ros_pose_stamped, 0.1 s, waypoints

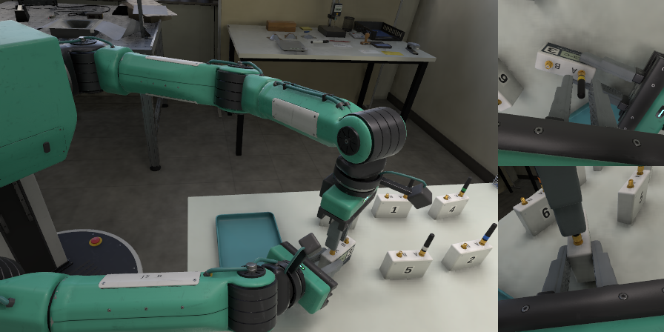R 787 242 40, 20 92 -33, 98 -21 0, 25. L 788 249 95, 0 1 -100, -10 -100 -1, 20. Camera 876 -177 517, -46 68 -57, 80 59 7
right_pose: {position: {x: 0.7872, y: 0.2423, z: 0.0399}, orientation: {x: -0.635, y: -0.511, z: -0.451, w: 0.363}}
right_gripper: {position: 0.0246}
left_pose: {position: {x: 0.7877, y: 0.2488, z: 0.0950}, orientation: {x: -0.999, y: 0.048, z: 0.002, w: 0.003}}
left_gripper: {position: 0.0199}

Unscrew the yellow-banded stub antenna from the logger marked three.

right_pose: {position: {x: 0.7871, y: 0.2420, z: 0.0394}, orientation: {x: -0.639, y: -0.509, z: -0.451, w: 0.359}}
right_gripper: {position: 0.0003}
left_pose: {position: {x: 0.7882, y: 0.2488, z: 0.0960}, orientation: {x: -0.975, y: -0.221, z: 0.000, w: 0.000}}
left_gripper: {position: 0.0000}
